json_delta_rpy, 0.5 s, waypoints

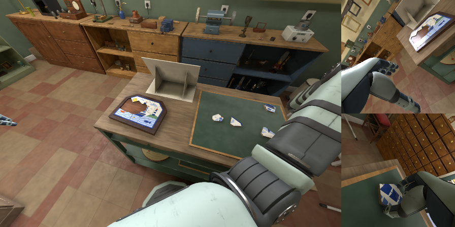R 75 -599 24, 0 0 -100, -94 33 0, 30, tips 13 10 105, 13 68 106, 5 37 57, -8 34 51. L 423 376 275, 1 0 -100, -87 50 -1, 81, tips 13 10 103, 18 -89 104, 3 -90 105, -11 -90 102. Base. Head -21 53. Camera 120 -27 565, 56 -22 -80, -37 -93 0

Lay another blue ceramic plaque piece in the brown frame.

{"right": {"position": {"x": 23.3, "y": 2.5, "z": 39.6}, "rotation": {"roll": 0.0, "pitch": 0.0, "yaw": 5.9}, "grip": 0.19, "thumb": {"thumb_x": 0.0, "thumb_y": 13.0, "thumb_z": -2.0}, "index": {"index_x": 1.0, "index_y": -11.8, "index_z": -2.0}, "middle": {"middle_x": 0.0, "middle_y": 0.0, "middle_z": -3.5}, "ring": {"ring_x": 0.0, "ring_y": 1.0, "ring_z": -3.6}}, "left": {"position": {"x": -0.1, "y": 0.0, "z": 0.0}}, "base": {"forward": 0.1, "left": 0.1, "turn_left": 0.0}, "head": {"pan": -0.1, "tilt": 0.0}}
